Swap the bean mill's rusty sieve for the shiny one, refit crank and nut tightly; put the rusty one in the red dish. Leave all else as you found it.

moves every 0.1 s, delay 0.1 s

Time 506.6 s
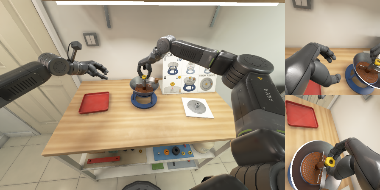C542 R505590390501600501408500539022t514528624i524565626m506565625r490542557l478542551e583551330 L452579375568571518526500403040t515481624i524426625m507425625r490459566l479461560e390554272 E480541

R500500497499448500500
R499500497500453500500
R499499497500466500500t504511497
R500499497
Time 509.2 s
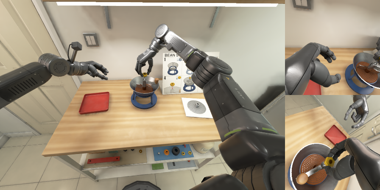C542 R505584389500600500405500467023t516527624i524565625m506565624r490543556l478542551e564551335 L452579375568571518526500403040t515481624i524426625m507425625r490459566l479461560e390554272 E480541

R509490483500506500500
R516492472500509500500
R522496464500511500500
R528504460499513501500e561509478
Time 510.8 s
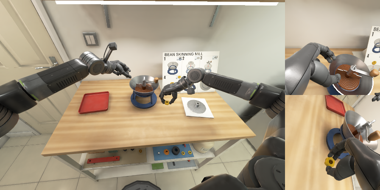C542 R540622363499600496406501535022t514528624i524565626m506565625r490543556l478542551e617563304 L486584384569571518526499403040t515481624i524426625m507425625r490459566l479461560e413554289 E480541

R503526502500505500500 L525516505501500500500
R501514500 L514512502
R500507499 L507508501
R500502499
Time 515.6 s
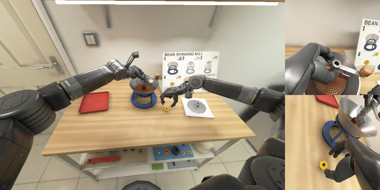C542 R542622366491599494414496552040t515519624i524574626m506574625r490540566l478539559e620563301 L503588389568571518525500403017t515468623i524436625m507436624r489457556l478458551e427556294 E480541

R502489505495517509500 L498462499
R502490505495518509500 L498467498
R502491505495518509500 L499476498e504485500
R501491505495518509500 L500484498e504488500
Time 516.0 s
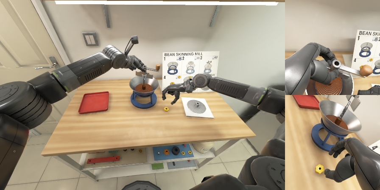C542 R542618368477597490430491570040t515519624i524574626m506574625r490540566l478539559e622562298 L503575389568571518526500403017t515468623i524436625m507436624r489457556l478458551e427549294 E480541

R502492505495518509500 L499491499e503494500
R501492506495518508500 Le502501501
R501491507495518508500
R501491507495517509500 L499499498
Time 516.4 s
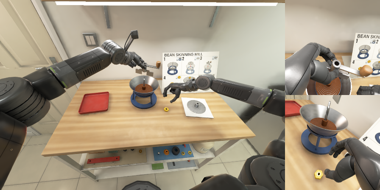C542 R543615371464593491450489586040t515519624i524574626m506574625r490540566l478539559e623561296 L503572389568571518525500403017t515468623i524436625m507436624r489457556l478458551e427548294 E480541

R501489508495517509500
R501489509495517509500
R500488511495518509500e500495501
R500488513495518509500 Lt505479493i498513496
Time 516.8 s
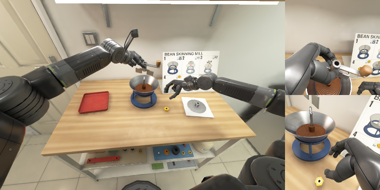C542 R543611375451587494472491596040t515519624i524574626m506575625r490540566l478539559e624560295 L503572389568571518525500403017t515468623i524436625m507436624r489457556l478458551e427548294 E480541

R499487516495518509500
R499487517495518509500
R499486517496516508500
R499488514496514507500
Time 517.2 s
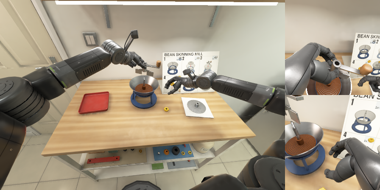C542 R542607382441580501497496600040t515519624i524574626m506575625r490540566l478539559e622560297 L503573389568571518526500403017t516469624i524436625m507437624r489457556l478458551e427548294 E480541

R498491510497510505500
R498494507499506503500
R499496503500503501500
hold
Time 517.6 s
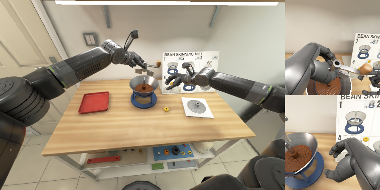C542 R542604386436577506509499600040t515519624i524574626m506575625r490540566l478539559e621560299 L503573389568571518525500403017t517469624i524436625m507437624r489457556l478458551e427548294 E480541

hold
hold
L495498495
L490498491
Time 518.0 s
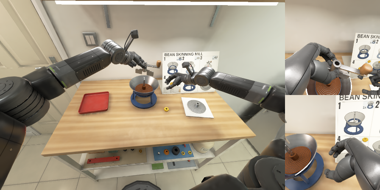C542 R542604386436577506509500600040t515519624i524574626m506575625r490540566l478539559e621560299 L503573389568571518525500403017t517469624i524436625m507437624r489457556l478458551e427548294 E480541

L480497484
L472497477t502478492m499508497
L463497471
L458498466e452499477
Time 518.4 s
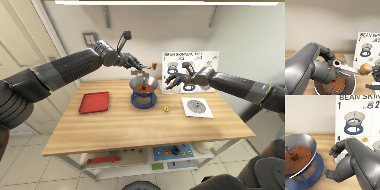C542 R542604386436577506509500600040t515519624i524574626m506575625r490540566l478539559e621560299 L494572381568571519526500403017t516469624i524436625m506437624r489457556l478458551e414548289 E480541

L455499464e451497472
L454500463
L454500463
L454502464
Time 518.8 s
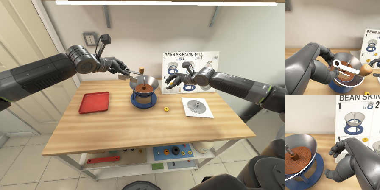C542 R542604387436577506509500600040t515519624i524574626m506575625r490540566l478539559e622560299 L476572368568570519526501403017t515468624i524436625m506437624r489457556l478458551e395548277 E480541

L454501465
R499498499i500499500 L453501465e465503461
R495494499500500499500t501505499i500497499m500498499r500500499 L453501466e467500457
R490488499500499497500t500501500i500499500m500499500r500499500 L453501466e470503456
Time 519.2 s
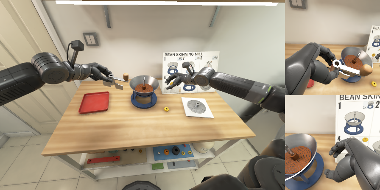C542 R542603387436577506509500600039t515520624i524573625m506574625r490540566l478539559e622560299 L459573355568571519526501403017t515468624i524436625m506437624r489457556l478458551e381550261 E480541

R479479499501499495500r500499500 L452500466499500500500e472505453
R469474500500500492500r500500501 L452501465e476506453
R458467501499501490500 L452498466
R451470502498501489500 L452499466
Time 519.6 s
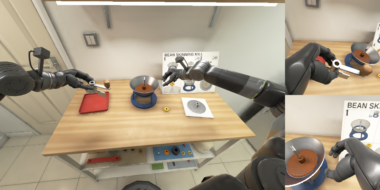C542 R532595387444582506509499600038t515520624i524573626m506574625r490540566l478539559e616560307 L441574342568571519526500404017t515468624i524436625m506437624r489457556l478458551e372552243 E480541

R451481503498501491500 L453499467
R456494504499500493500 L454498468
R467507503500500495500 L459498471
R477515501 L466499475
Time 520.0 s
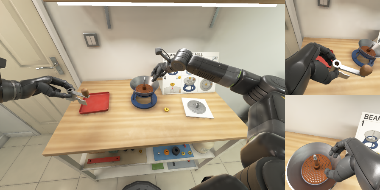C542 R515592389453588504509500600038t515520624i524573626m506574625r490540567l478539559e603559320 L424574330568571518526500404017t515468624i524436625m506437624r489457556l478458551e368555225 E480541

R488516500 L477499481
R495512500 L486499488
L493498494
R500502499
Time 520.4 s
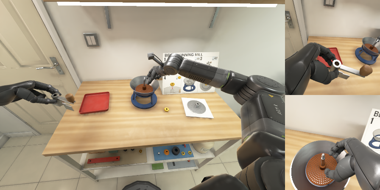C542 R512597389453588505509500600038t515520624i524573626m506574625r490540567l478539560e600561322 L417574325568571518526500403017t515468624i524436625m506437624r489457556l478458551e367556218 E480541

hold
hold
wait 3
R502499499 L502499500
hold
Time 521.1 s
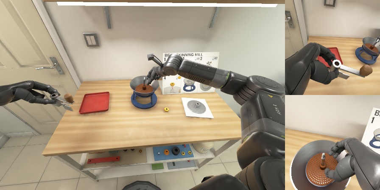C542 R512597389453588505509500600038t515520624i524573626m506574625r490540567l478539560e600561322 L416574325568571518526500403017t515468624i524436625m506437624r489457556l478458551e367556218 E480541

R502499499
hold
hold
Lt505478492i497514495
R500500499
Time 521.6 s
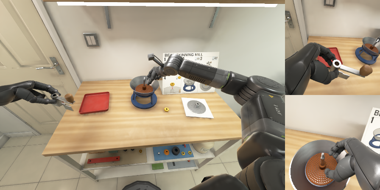C542 R512597389453588505509500600038t515520624i524573626m506574625r490540567l478539560e601561321 L417575325568571518526500403017t515468624i524436625m506437624r489457556l478458551e367556218 E480541

R499502500
R496507500
R494513500
R492518500
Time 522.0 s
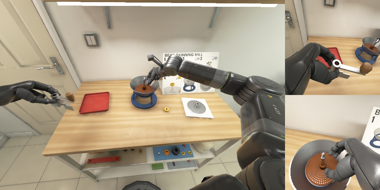C542 R511599389453588505509500600038t515520624i524573626m506574625r490540567l478539560e600563322 L417575325568571518526500403017t517469624i523435625m506437624r489457556l478458551e367556218 E480541

R491521500
R491520500t500504500i500495500m500495500 Lt502478492m500507498
R492517500500500500500e494503504
R494511500t500504500e494501504 Le500498499
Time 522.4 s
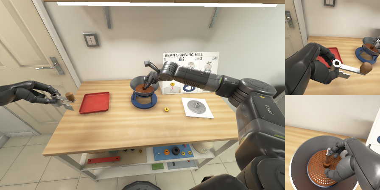C542 R508607390453588505509500600034t515522624i524570626m506571625r490540567l478539560e597566323 L417575325568571518526500403017t516469624i523435625m506437624r489457556l478458551e367556218 E480541

R497506500t500505499i500497499m500498499r500500499
R499502499t500500501i500500499m500499500
Rt500503499i500498499m500498499
Rt501511498i499495499m500494499r500500497l501500498
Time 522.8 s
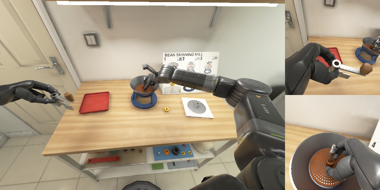C542 R506610390453588505509500600027t515525624i524567625m506568625r490540566l478539559e596566324 L417574325568571518526500403017t516469624i523435625m506437625r489457556l478458551e367555218 E480541

Rt500499500i500501501m500501501r500500501l501500500
Rt500501501i500503501m500497501r500500501
Ri500501500m500500501l500500501
Rt501511498i499494499m500494498r500501498l500500499
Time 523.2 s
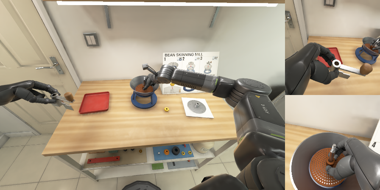C542 R506610390453588505509500600024t515528624i524568625m506565625r490540566l479539559e596566324 L417574325568571518526500403017t516469624i523435625m506437625r489457556l478458551e367555218 E480541

Rt502519494i499489497m500491496r500500497l500500497
Rt501514495i499493498m500493497r500500497
Rt501514496i499493499m500493498r500500497l501500497
Rt501513496r500500497
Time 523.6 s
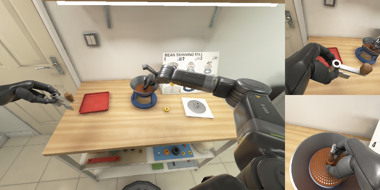C542 R506610390453588505509500600018t515531624i523565625m506564625r490540563l479539557e596566324 L417574325568571518526500403017t516469624i523435625m506437625r489457556l478458551e367555218 E480541

R501496499i499493498r500500497l501501498
R501492499r500500497l500500498
R500487499
R500481499r500501497l500500498
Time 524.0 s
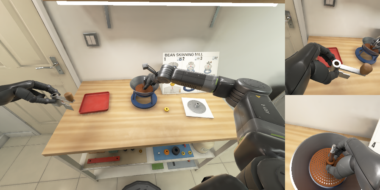C542 R506608390453588505509500600018t515531624i523565625m507563625r491540559l479540554e596565324 L417574325568571518526500403017t516469624i523435625m506437625r489457556l478458551e367555218 E480541

R501474499
R501468499t501516495i499492498m499492497l500501498 Lt502479492i499514495
R501465499t501518494i499491497m499491496r499501499
R500464499t502520493i499490497m499490496l500501499
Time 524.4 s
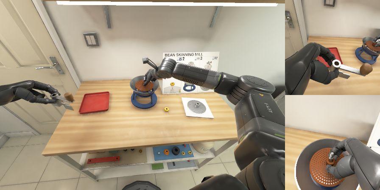C542 R506599390453588505509500600018t515531624i523564625m506563625r491541557l479540552e596561324 L417574325568571518526500403017t515469624i523436625m506437625r489457556l478458551e367555218 E480541

R500463499r499501499l500501499
R500465499m500490496r500501499
R501470499t502520493i498490497r500502499e497486502
R501477499
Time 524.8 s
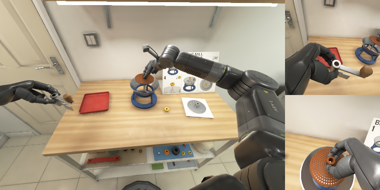C542 R506586390453588505509500600017t515532624i524564625m506563625r490542556l478541551e595557325 L417574325568571518526500403017t514468623i524436625m506437625r489457556l478458551e367555218 E480541

R501484499
R500491499
hold
hold
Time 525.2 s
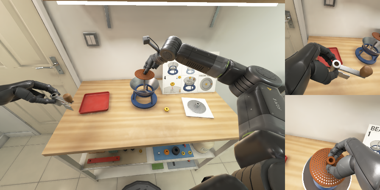C542 R506580390453588504509500600017t515532624i523564625m506563625r490543556l478541551e595555325 L417574325568571518526500403017t514468623i524436625m506437625r489457556l478458551e367555218 E480541

R501498499
Lt505479492
R500498499
R495498498
R488497497
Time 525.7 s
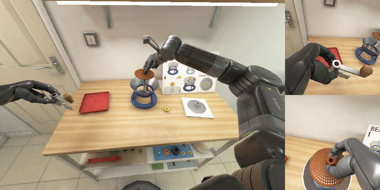C542 R506580390453588505509500600017t515532624i523564625m506563625r490543556l478541551e594555325 L417574325568571518526500403017t515468623i524436625m506437625r489457556l478458551e367555218 E480541

R475497494500499499500
R463498492
R451501490500498499500e462496517
R444505490501497499500e456496517
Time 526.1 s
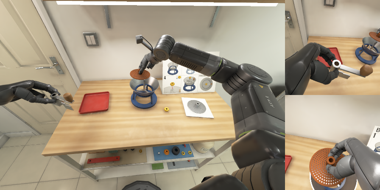C542 R495580388454589504508500600017t515532624i523564625m506563625r490543556l478541551e584554330 L417574325568571518526500403017t515468623i524436625m506437625r489457556l478458551e367555218 E480541

R442511491501496498500
R442516492501496498500
R444521494501496499500
R446522496501495499500e452508507
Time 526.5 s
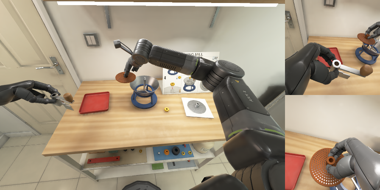C542 R473585384456590502503499600017t515532624i523564625m506563625r490543556l478541551e566555335 L417574325568571518526500403017t515468623i524436625m506437625r489457556l478458551e368555218 E480541

R446525496501495499500e451509504
R446525496501495499500e450510501
R448527494501495499500e450512498
R449530494501495499500e450514495
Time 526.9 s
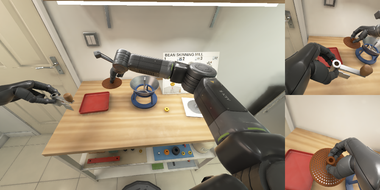C542 R451595383458591500496499600017t515532624i523564625m506563625r490543556l478541551e547559336 L417574325568571518526500403017t515468623i524436625m506437625r489457556l478458551e368555218 E480541

R452533493501496499500e450515492
R455537493500496500500
R461539493501497500500
R467541494501498500500
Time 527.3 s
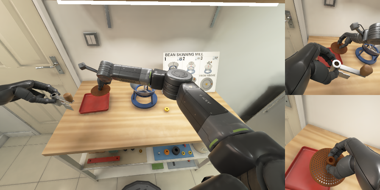C542 R433609380459591497490499600017t515532624i523564625m506563625r490543556l478541551e529566332 L417574325568571518526500403017t515468623i524436625m506437625r489457556l478458551e368555218 E480541

R476536495501499500500
R485529496501499500500
R494519498
R499511499
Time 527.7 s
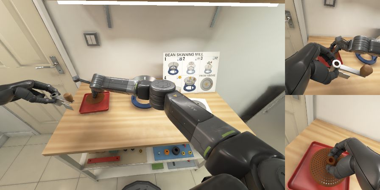C542 R424623378460592497488498599017t515532624i523564625m506563625r490543556l478541551e520572327 L417574325568571518526500403017t515468623i524436625m506437625r489457556l478458551e368555218 E480541

R501504500
hold
hold
hold
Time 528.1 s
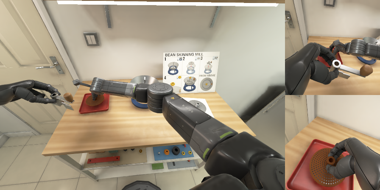C542 R423625378460592498488497599017t515532624i523564625m506563625r490543556l478541551e520573327 L417574325568571518526500403017t515468623i524436625m506437625r489457556l478458551e368555218 E480541

R502501499
R502504499
R502509500
R502512500e496504497
R502513499e496504497 Lt505479492m500508496
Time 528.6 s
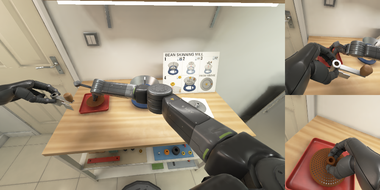C542 R423629379460592498488498599017t515532624i523564625m506563625r490543556l478541551e519575326 L417574325568571518526500403017t515468623i524436625m506437625r489457556l478458551e368555218 E480541

R501511499
R501508499
R502504499
hold
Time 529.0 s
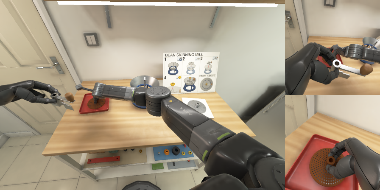C542 R423633378460592498488497599017t515532624i523564625m506563625r490543556l478541551e519576325 L417574325568571518526500403017t516469624i524436625m507437624r489457556l478458551e368555218 E480541

R502499499t501515495i499492498m500492497
R502499500499500500500t500505499i500497499m500497499
Rt500499500i500501500m500501500
Rt500499500
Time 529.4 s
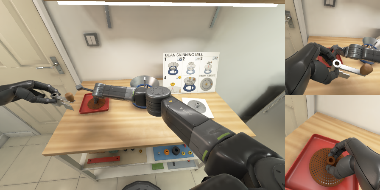C542 R423633379460592497488498599019t515530624i524565625m506564625r490543556l478541551e519576325 L417574325568571518526500403017t516469624i524436625m507437624r489457556l478458551e368555218 E480541

R501499499t500499500i500502500m500502500
Rt500498500i500502500m500503500
Rt500496500i500504500m500505500
Ri500503500m500503500
Rt500497500i500501500m500503500r500499502l501498502
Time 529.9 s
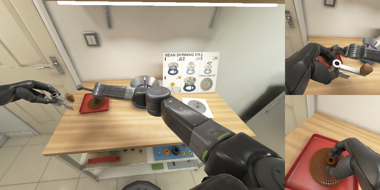C542 R423633378460592497488498599027t515527624i524569625m506568625r490543556l478541551e518576325 L417574325568571518526500403017t516469624i524436625m507437624r489457556l478458551e368555218 E480541

Rt500498500i500501500r500498506l500498505
Rt500496500i500502500m500503500r500498504
R503495499t500494500i500505500m500504500r500498506
R506490500m500504500r500499505l500501503
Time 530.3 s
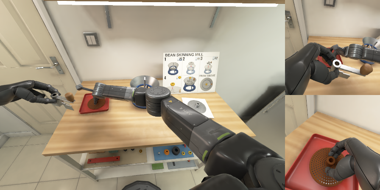C542 R423633378460592497488498599033t515523624i524571625m506571625r490541560l478539555e519576325 L417574325568571518526500403017t516469624i524436625m507437624r489457556l478458551e368555218 E480541

R512481500501500501500
R519474498501501502500l501500502
R529468496501503503500r500500501l501500501
R537465495500504503500r500500501l500500501e544485517
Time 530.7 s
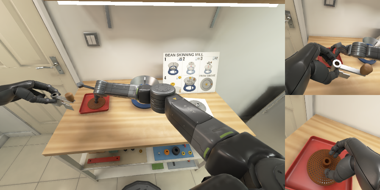C542 R428626378459591498489497599040t515519624i524574625m506574625r490540565l478540558e529573330 L417574325568571518526500403017t516469624i524436625m507437624r489457556l478458551e368555218 E480541

R545466493500506504500l500500501e552485515
R550467491501507505500e555487512 Lt502478492m499507498
R553469489501509506500e557492507 L501498499
R554469490501509507500l501499501e556493503
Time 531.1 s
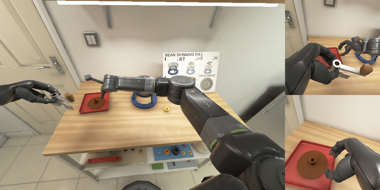C542 R445613376453588503498495600040t515519624i524574625m506575625r490540566l478540559e549568335 L417574325568571518526500403017t516469624i524436625m506437624r489457556l478458551e368555218 E480541

R555469490501510508500e553491500
R555471491502511508500
R556474491501513508500
R557476492501514508500
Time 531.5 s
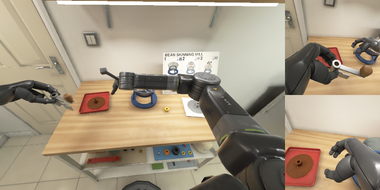C542 R465601373445583513513493599040t515519624i524574625m506575625r490540566l479539560e570566334 L417574325568571518526500403017t515468623i524436625m506437625r489457556l478458551e368555218 E480541

R558480492500516508500e547497487
R559484492500517507500e545497485
R560488492499517506500e543496483
R561492493498517505500e543498480
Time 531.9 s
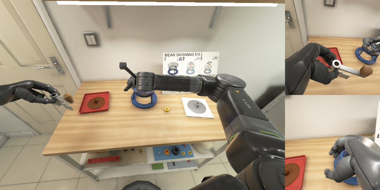C542 R487594371441577526534495594040t515519624i524574625m506575625r490540566l479539560e587565329 L417574325568571518526500403017t515468623i524436625m506437625r489457556l478458551e367555218 E480541

R561495493497516504500e540495478 Lt505479492m500508497
R561498493497515502500
R561500492497514501500
R560501492496513500500
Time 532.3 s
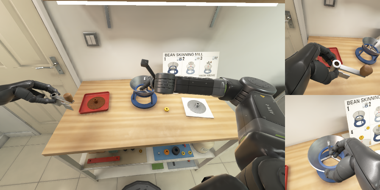C542 R510592369444575535553500585040t515519624i524574625m506575625r490540566l479539560e603563319 L417574325568571518526500403017t515469624i524436625m506437625r489457556l478458551e367555218 E480541

R560503493496512500500
R559505493496511499500
R560506493496510498500
R559507493496510498500
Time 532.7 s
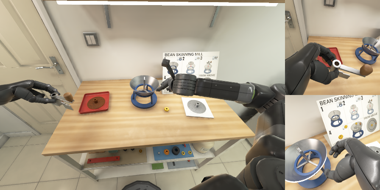C542 R533593366450577540566503575040t515519624i524574625m506575625r490540566l479539560e618561305 L417574325568571518526500403017t516469624i524436625m506437625r489457556l478458551e367555218 E480541

R559508494496509498500
R558510495496509497500
R558512496497508496500
R557514496497508496500
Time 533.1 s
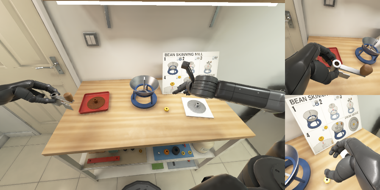C542 R556597365458581542575505566040t515519624i524574625m506575625r490540566l479539560e628557289 L417574325568571518526500403017t516469624i524436625m506437625r489457556l478458551e367555218 E480541

R557516496496508496500
R555518496496508496500
R555520497496507495500e509493470
R553523498497506495500
